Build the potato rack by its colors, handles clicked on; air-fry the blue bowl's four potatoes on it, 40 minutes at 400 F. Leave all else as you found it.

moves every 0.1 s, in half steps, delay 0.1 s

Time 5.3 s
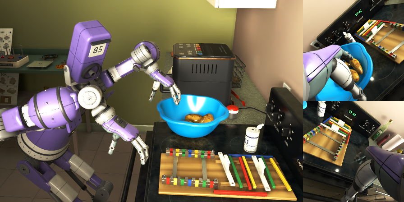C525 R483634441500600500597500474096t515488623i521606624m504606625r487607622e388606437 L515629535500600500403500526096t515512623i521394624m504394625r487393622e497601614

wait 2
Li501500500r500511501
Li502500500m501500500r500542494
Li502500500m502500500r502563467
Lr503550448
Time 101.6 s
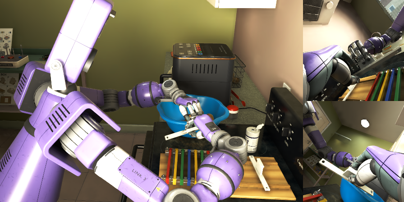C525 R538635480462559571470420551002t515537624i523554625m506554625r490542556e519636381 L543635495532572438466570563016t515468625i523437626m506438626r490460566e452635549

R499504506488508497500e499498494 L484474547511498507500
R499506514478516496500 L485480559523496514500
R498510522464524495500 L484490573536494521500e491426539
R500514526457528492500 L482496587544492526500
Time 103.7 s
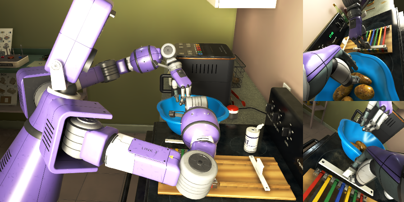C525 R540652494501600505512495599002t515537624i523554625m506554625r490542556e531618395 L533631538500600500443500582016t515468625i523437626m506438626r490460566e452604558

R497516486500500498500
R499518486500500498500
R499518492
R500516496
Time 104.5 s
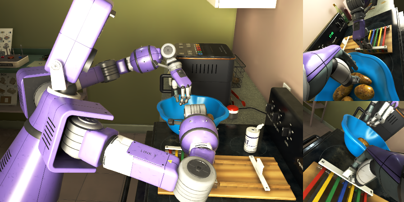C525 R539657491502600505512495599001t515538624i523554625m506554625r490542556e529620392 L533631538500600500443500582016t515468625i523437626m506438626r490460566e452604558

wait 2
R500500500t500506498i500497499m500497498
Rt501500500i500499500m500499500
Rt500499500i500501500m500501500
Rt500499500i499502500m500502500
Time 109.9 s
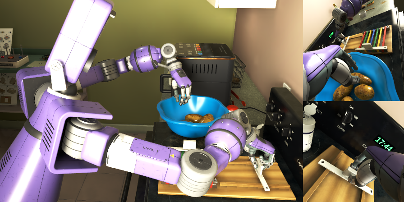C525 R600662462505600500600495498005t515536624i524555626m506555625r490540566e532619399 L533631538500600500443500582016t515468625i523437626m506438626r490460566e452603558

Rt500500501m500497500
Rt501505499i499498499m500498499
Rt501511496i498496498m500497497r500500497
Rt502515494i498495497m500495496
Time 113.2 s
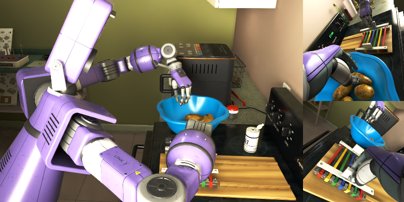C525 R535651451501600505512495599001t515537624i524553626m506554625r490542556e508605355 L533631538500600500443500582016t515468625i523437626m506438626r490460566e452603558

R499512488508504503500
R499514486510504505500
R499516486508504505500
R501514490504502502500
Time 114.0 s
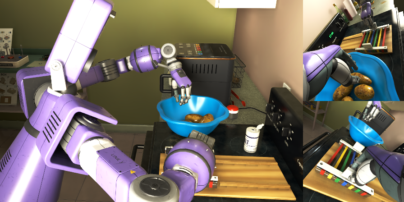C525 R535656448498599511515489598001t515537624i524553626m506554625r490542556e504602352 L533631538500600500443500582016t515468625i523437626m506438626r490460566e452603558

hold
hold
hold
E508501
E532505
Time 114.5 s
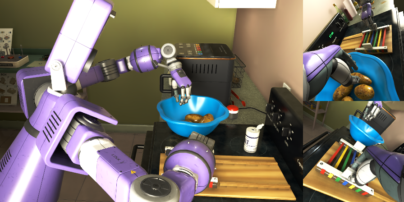C525 R535657448498599511515489598001t515537624i524553626m506554625r490542556e504602352 L533631538500600500443500582016t515468625i523437626m506438626r490460566e452603558

E565510
E596514
E613516
E610516
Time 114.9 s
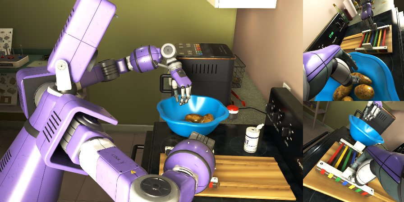C525 R535657448498599511515489598001t515537624i524553626m506554625r490542556e504602352 L533631538500600500443500582016t515468625i523437626m506438626r490460566e452603558

E586513
Rt502514495i498493497m500494498r500501500
hold
hold
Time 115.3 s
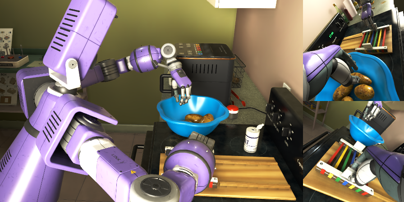C525 R535657448498599511515489598001t515537624i524553626m507554626r490543556e504602352 L533631538500600500443500582016t515468625i523437626m506438626r490460566e452603558

hold
hold
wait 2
Rt501509497i499496498m499496498 L485500505501500498500t500504500i500497500m500496500
Rt500501500i500499500m500499500 L467498511503502497500t500509500i500491500m500491500
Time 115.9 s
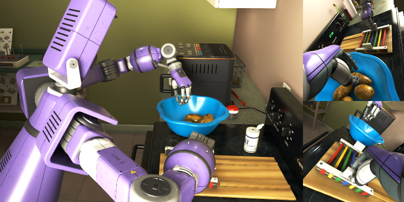C525 R535657448498599511515489598002t515537624i524553625m507554626r490543556e504602352 L532631539500600500443500582017t515469625i523437626m506437626r490460566e451603559

Rt500499500i500501500m500501500 L439496521505502494500t500512500i500488500m500488500
Rt500499500i500501500m500502500 L420496529505502491500
Rt500498500i500502500m500502500 L398496539506502490500
R500498500t500498500i500503500m500503500 L387494539506504490500
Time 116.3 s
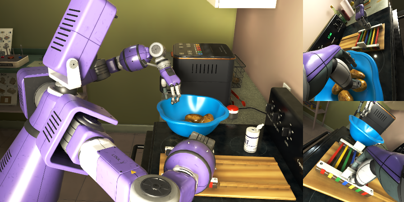C525 R535657448498599511515489598006t515535624i524555626m507556626r490543556e504602352 L517631544507600504444500583040t515481625i523425626m506425626r490460566e434606568

R500488500t500494500i500507500m500507500r500499503 L382494541508504488500e372504538
R500476500t500496500r500498506 L381494543508504488500t500501500e366498527
R498462499t500499500r500497507 L380494541506504490500
R499450502i499502500r500499506 L380494541506504490500
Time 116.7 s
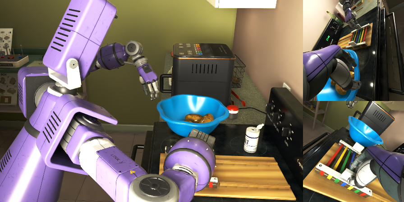C525 R535652448498599511515489598017t515531624i524562626m507563626r490541561e504601352 L493629553516598510446500584041t515481625i523425626m506425626r490460566e407606574

R493442508t500501500r500500504 L382496541506504490500
R485438521501500498500 L383496544508504488500
R465446549500496494500 L381496543508504488500
R447460576499494489500r500500501 L384494542508504488500
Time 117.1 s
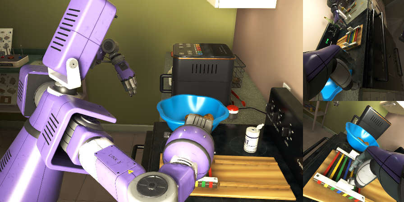C525 R530640455500599511513489599016t515532624i523563626m507563626r490541565e506602354 L466628563526595515449500586042t515482625i523425626m506425626r490460566e380604570

R436466593500492487500e570528571 L381494543508504488500
R435468594500492487500m500499499e576522584 L387496542506504490500
R433470596500492487500 L392496539506504490500
R432476597499492489500 L406496535505502491500e429480441
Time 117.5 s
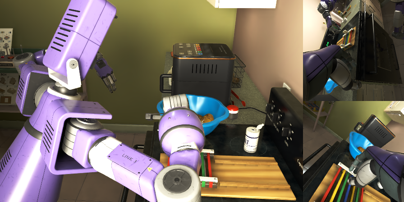C525 R519634472508599511507488599016t515532624i523563626m507562625r490541566e521608371 L447627570533592519451500587042t515482625i523425626m506425626r490460566e356595557

R431480599502492489500 L430498526504502493500
R432486597502492489500 L456500517
R429490600502492489500 L477500509501502498500
R429496600500492487500
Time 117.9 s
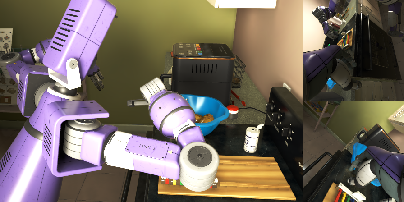C525 R505631492516598512501487599016t515532624i523563626m507562625r490541566e533610401 L436626574537591520452500588042t515482625i523425626m506425626r490460566e349594550

R429502600500492487500e511490650
R429504597502492489500e495486644
R436506590502492489500
R445506576504494490500
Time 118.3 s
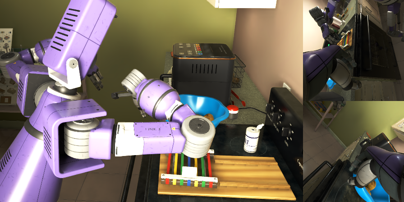C525 R491631512523596513494488599016t515532624i523563626m507562625r490541566e533607430 L436627574537591520452500588042t515482625i523425626m506425626r490460566e349594550

R457502558502496491500
R472502539501496496500
R487502518
hold
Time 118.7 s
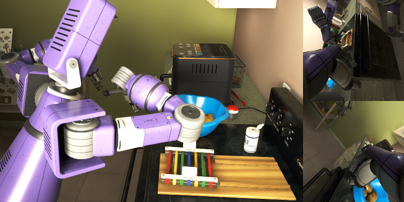C525 R485632521527595515491487599016t515532624i523563626m507562625r490541566e530607442 L436627574537591520452500588042t515482625i523425626m506425626r490460566e349594550

hold
hold
R500494500501500498500e497504500 L499494502e498490499
R500476500e490510505 L499478502501500498500e495470496
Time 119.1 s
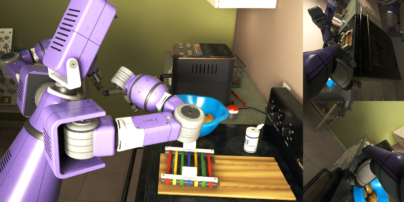C525 R485631521527595515491487599016t515532624i523563626m507562625r490541566e530607442 L436626574537591520452500588042t515482625i523425626m506425626r490460566e349593550

R500458500501500498500e482506506 L498458499e494452495
R498448499e478498504 L498448499501500498500e494444498
R498450499e474492499 L500450500e497444500
R500462500e474494493 L502462501e497448503
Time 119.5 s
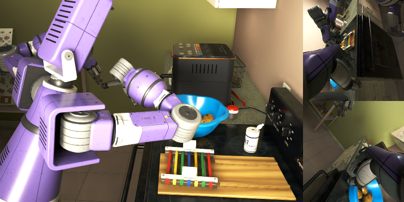C525 R485621521528595516491486599016t515532624i523563626m507562625r490541566e526607443 L435616574538590521452500588042t515482625i523425626m506425626r490460566e348583549

R502484501e474508491 L502482501499500502500e499458504
R502502501499500502500e483520496 L502500501497500503500e502478504
Re492518501
hold
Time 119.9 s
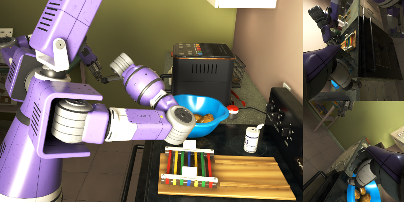C525 R485620521527595515491487599016t515532624i523563626m507562625r490541566e522609442 L436615574537591520452500588042t515482625i523425626m506425626r490460566e348577550

R500496500 L500496500
hold
hold
B501503498
B502506495
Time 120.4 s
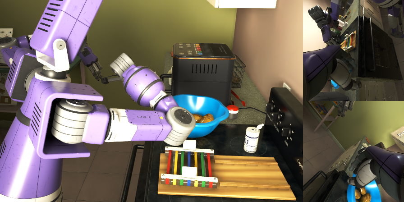C525 R485620521527595515491487599016t515532624i523563626m507562625r490541566e522609442 L436614574537591520452500588042t515482625i523425626m506425626r490460566e348577551

B503510491
B504513489
B505516486
B506519484
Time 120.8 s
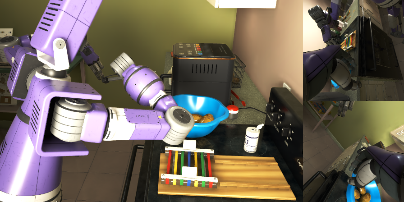C525 R486620524527595514494487599016t515532624i523563626m507562625r490541566e520609444 L438614578538591519454500589042t515482625i523425626m506425626r490460566e350577558

B507522481
B508525478
B509527476
B510530474
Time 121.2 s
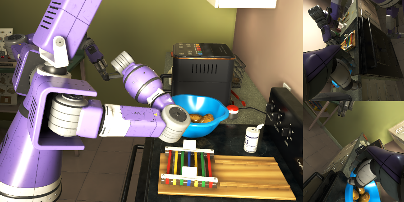C525 R488620529528595513499487599016t515532624i523563626m507562625r490541566e517609448 L443614586539591517459500591042t515482625i523425626m506425626r490460566e354577572

B511532472
L500500500 B511534470
B512536469
B513538467
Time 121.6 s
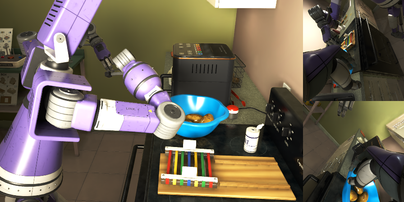C525 R491620537529595511507487599016t515532624i523563626m507562625r490541566e514609454 L451614597540591514467500594042t515482625i523425626m506425626r490460566e361577590

B514539465
B513539465
B513540465
B514542464
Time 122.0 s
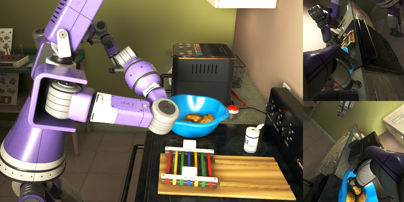C525 R496620546530595508517487598016t515532624i523563626m507562625r490541566e510609461 L462614610541591510476500597042t515482625i523425626m506425626r490460566e372577612

B514541465
B514541465
B514542463
B514540464
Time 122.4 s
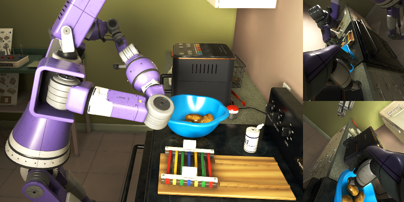C525 R501620555531595505527487595016t515532624i523563626m507562625r490541566e507609469 L474614622542591505486500599042t515482625i523425626m506425626r490460566e385577633

B514540465
B513538467
B512537468
B511534470
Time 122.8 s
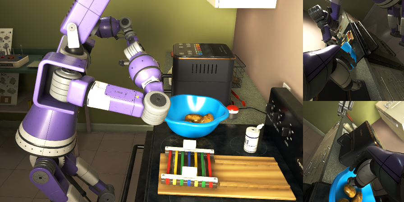C525 R508620563531595501536487592016t515532624i523563626m507562625r490541566e505609476 L487614632542591501496500600042t515482625i523425626m506425626r490460566e399577652

B511533471
B510531473
B509529475
B509526478
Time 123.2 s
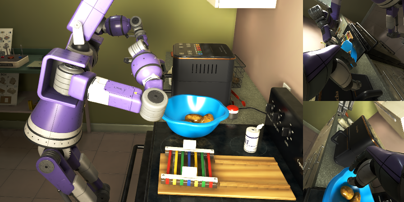C525 R513620569531595499544487589016t515532624i523563626m507562625r490541566e503609483 L499614640542591498504500600042t515482625i523425626m506425626r490460566e412577666

B508523480
B507520482
B505517484
B504514488
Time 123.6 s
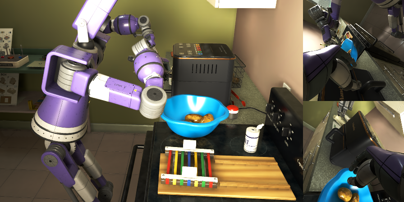C525 R518620573531595497549487586016t515532624i523563626m507562625r490541566e503609487 L507614644542591495510500599042t515482625i523425626m506425626r490460566e422577675

B503511491
B502508494
hold
hold
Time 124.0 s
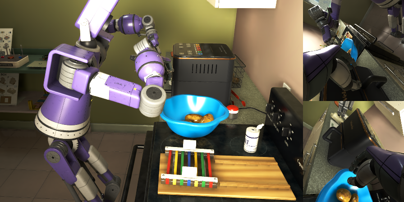C525 R520620574531595496551487585016t515532624i523563626m507562625r490541566e503609489 L511614646542591494513500599042t515482625i523425626m506425626r490460566e425577678

hold
hold
hold
hold
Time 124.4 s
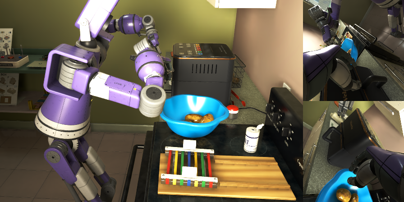C525 R519620574531595496551487585016t515532624i523563626m507562625r490541566e503609488 L510614646542591494512500599042t515482625i523425626m506425626r490460566e425577678

R499502514498498496500 L508514497500498504500
R495502530499496494500 L517528491501496510500
R491504557497494488500 L531550489502494518500
R491506580495492484500 L537562487502492520500
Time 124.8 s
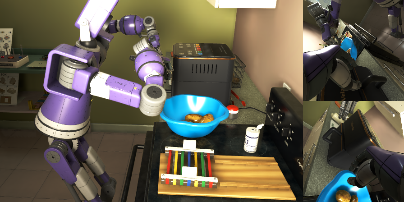C525 R519620580535594496548486587016t515532624i523563626m507562625r490541566e504609494 L514620645536593496510500600042t515482625i523425626m506425626r490460566e431580679

R487508599496490478500 L535556489502494518500
R485508609496490476500e508470591 L525540492501496512500
R483506607496490476500e507444585 L512520495501498506500
R486506591496490478500e504432571
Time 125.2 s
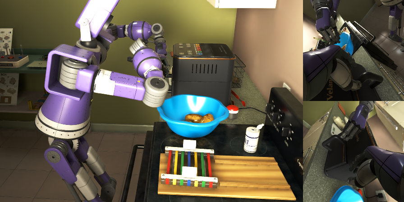C525 R517621599548588495541483590016t515532624i523563626m507562625r490541566e506602512 L519629643526596498507500600042t515482625i523425626m506425626r490460566e440584679

R490506567497492484500e502440550
R492506545499494490500e499452534
R496500522e499472516
R499500506e500490502
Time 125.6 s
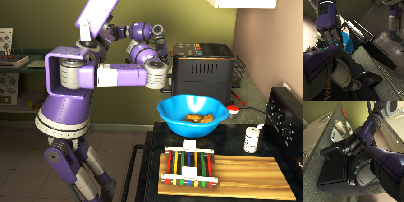C525 R515622611557582496534481592016t515532624i523563626m507562625r490541566e506592521 L519629643526596498507500600042t515482625i523425626m506425626r490460566e440584679

hold
hold
R506498505e500492500 L506512499
R509498509e500484502 L512526499t500497500i500503500m500503500
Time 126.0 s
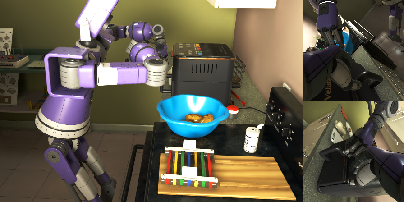C525 R516622612557582496534480592016t515532624i523563626m507562625r490541566e506592520 L519629643527596498507500600042t515482625i523425626m506425626r490460566e440584679

R511500511e500488504 L510534499t500494499i500504499m500503499r500500499
R513500511 L506536501t500498500i500502500m500502500r500499500
R513500511 L502534500
R513500511 L500530500t500499500i500502500m500502500
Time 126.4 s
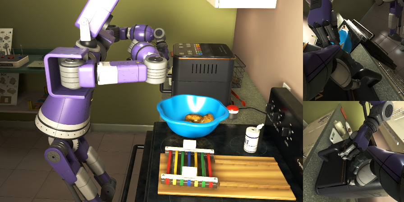C525 R518622614557582496534481592016t515532624i523563626m507562625r490541566e506590522 L521637643526596498507500600036t515479625i523427626m506428625r490459566e441586679

R511500511 L500518500t500495500i500506500m500505500
R513500509 Lm500505500r500501500
R511500509 Lt500495500i500506500m500505500
R513500507 Lt500495500i500506500m500505500
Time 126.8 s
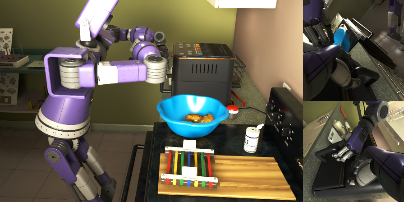C525 R521622616557582496534481592016t515532624i523563626m507562625r490541566e505590523 L521639643526596498507500600026t515474625i523434626m506433625r490460566e442586679

R514500503 Lt500500499i500506500m500505500
R514500501 Lt500501500i500506500m500505500
Li500506500m500505500
R502500500 Li500506500m500505500
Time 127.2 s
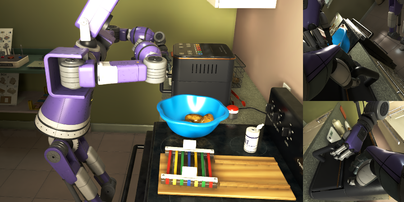C525 R523622617557582496534481592016t515532624i523563626m507562625r490541566e505590523 L521639643526596498507500600020t515474624i523440626m506438626r490460566e442586679

L500500500t500498500i500503500m500501500
Lt501485496i499507497m500506497r500499499
Lt503473491i498512494m499511494r500500497
Lt504465486i497516492m499516491
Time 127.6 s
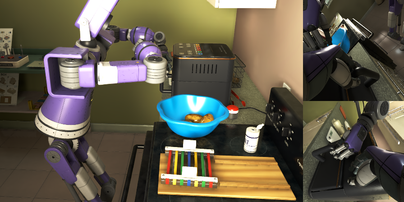C525 R523622617557582496534480592016t515532624i523563626m507562625r490541566e505590523 L521639643527596498507500600016t515473624i524443626m507441625r490460566e442586679

L496498500t503467487m499515492r500500497
L492498499i496517493m499516492r500500497
L484498501r500500497
L476496502500500502500r500500497
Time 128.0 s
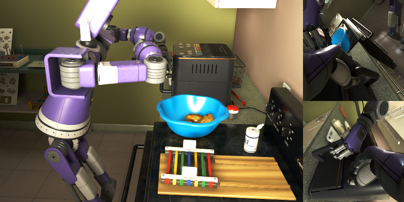C525 R524622617557582496534480592016t515532624i523563626m507562625r490541566e505590523 L520639643527596498506500600014t515471624i523444625m508441625r490460561e441585679

L468496501
L462496501t506467487r500499497
L466496501
L474498502
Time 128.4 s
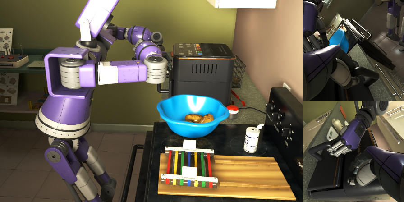C525 R523622617557582496534480592016t515532624i523563626m507562625r490541566e505590523 L515639643526596499506500600014t515472624i522444625m509441625r490459558e435582679

L484498501t505467486r500499499
hold
hold
Lr500499499
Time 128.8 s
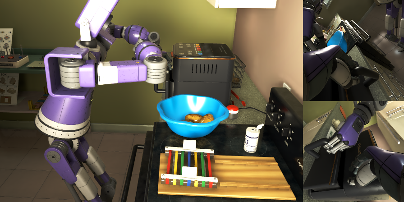C525 R523622617557582496534480592016t515532624i523563626m507562625r490541566e505590523 L512639643526597498506500600013t515471624i522444625m509441625r490458557e434581679

R496500498 L496496500
R485500491 L486496501
R472500477 L472498502
R466502451500498502500 L450498502
R471504423502498504500e512502429 L431496504
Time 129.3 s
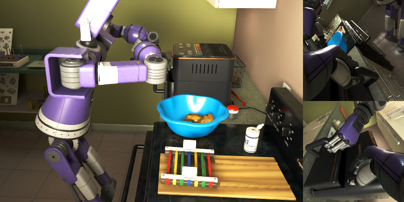C525 R520622614557582497534480592016t515532624i523563626m507562625r490541566e506591519 L509639644526597498506500600013t515471624i522444625m509441625r490457556e429578679

R487510394501496508500e511504393 L413498505
R504512380499494512500 L405498506m496517492
R515514371499494514500 L397498507
R517512369501494514500 L395498507
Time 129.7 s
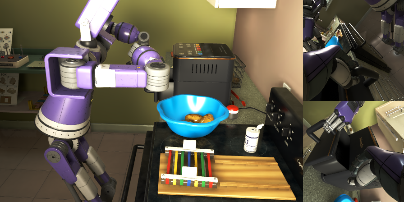C525 R518624592552585499532482593016t515532624i523563626m507562625r490541566e507593494 L492639645526596498506500600014t514471624i522443625m505441625r490457556e413569674

R517514373501494512500e461506350 L397496507t507468487i498516493m502516492
R517514373499492512500 L401496508
R517514375499492514500 L411496506
R517514371499494514500 L421498505
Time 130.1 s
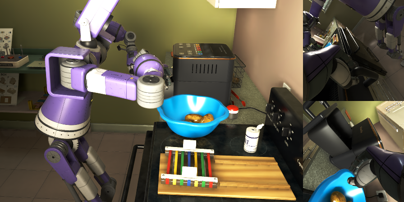C525 R521628566544590502528484595016t515532624i523563626m507562625r490541566e496594464 L472639646526596498507500600014t513471624i522443625m505441625r490457556e396563664

R517514375501494512500 L441498505
R517514375501494512500 L462496503
R517514375499494514500 L480498502
R519514373499494514500
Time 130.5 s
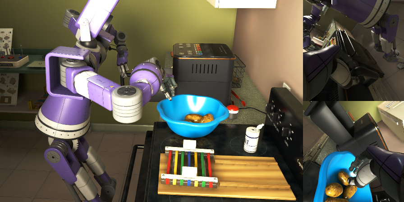C525 R524631541536593505525485596016t515532624i523563626m507562625r490541566e476593443 L461639647527596498507500600014t513471624i522443625m505441625r490457556e389562659

R517514373499494512500
R515514373499494512500
R513514375497492514500e436492468
R515514377497492514500
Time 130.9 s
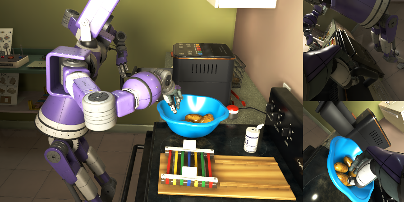C525 R527634515527596506523488597016t515532624i523563626m507562625r490541566e460592433 L461639647527596498507500600014t513471624i522443625m505441625r490457556e389562659

R515512373497492512500
R513514377497494512500
R515514375497494512500
R515514377497492512500
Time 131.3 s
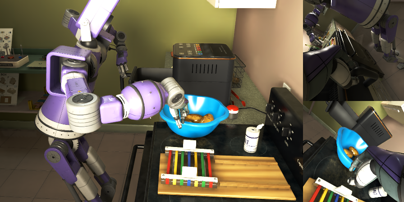C525 R530637488518598506519491598016t515532624i523563626m507562625r490541566e454592431 L461639647526596498507500600014t513471624i522443625m505441625r490457556e389562659

R515514377497492512500
R515514375497494514500e521498508
R514512385497494512500e533496511
R513510397497494510500
